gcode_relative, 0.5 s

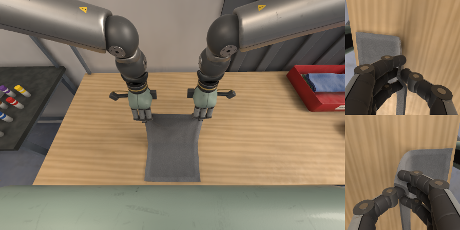R 426 -106 1045, -3 0 -100, -100 -2 3, 0, tips 0 -5 143, 23 2 145, 0 12 148, -23 2 144. L 420 106 1043, -5 0 -100, 100 1 -5, 1, tips 0 5 143, 23 -4 145, 0 -13 148, -23 -5 144. Base. Head 0 57. Camera 125 0 1508, 54 0 -84, 0 -100 0

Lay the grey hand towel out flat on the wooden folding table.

T1 G91 G1 X37.7 Y1.0 Z-38.0 A0.2 B-1.7 C-0.1 S0.0
T2 G91 G1 X37.7 Y0.8 Z-37.8 A-0.1 B-1.8 C0.0 S0.0
